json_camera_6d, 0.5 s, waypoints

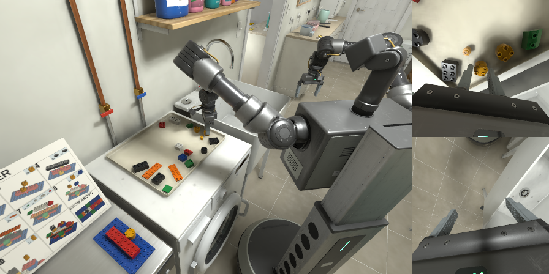R 588 -250 1269, -3 77 63, -99 7 -14, 110. L 6 -37 1147, -3 77 63, -17 -63 76, 33. Base. Camera 733, 3 -77 -63
{"right": {"position": [0.588, -0.250, 1.269], "rotation": [0.149, 0.631, -0.762, -0.988, 0.068, -0.137], "gripper": 0.110}, "left": {"position": [0.006, -0.037, 1.147], "rotation": [-0.985, 0.082, -0.152, -0.169, -0.629, 0.759], "gripper": 0.033}, "base": [0.000, 0.000, 0.000]}

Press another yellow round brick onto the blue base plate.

{"right": {"position": [0.588, -0.250, 1.269], "rotation": [0.149, 0.631, -0.762, -0.988, 0.069, -0.137], "gripper": 0.110}, "left": {"position": [0.006, -0.037, 1.147], "rotation": [-0.985, 0.082, -0.152, -0.170, -0.629, 0.759], "gripper": 0.000}, "base": [0.000, 0.000, 0.000]}
